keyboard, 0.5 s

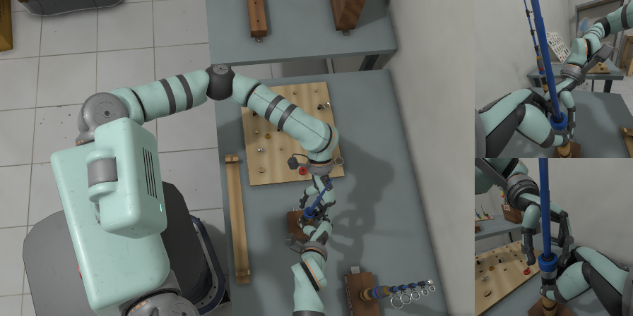R 180 1154 257, -34 71 62, 88 0 48, 19, tips 13 23 104, 18 55 105, 3 55 105. L 179 1111 262, -40 82 -40, -71 -1 70, 20, tips 13 -17 104, 13 -62 106, 6 -37 56. Base. Camera 1305, 0 94 34, 100 0 0

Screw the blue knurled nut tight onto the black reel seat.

R> x15 thumb 1 0 0 L> a2 f1 q46 thumb -1 1 0 middle 0 0 2
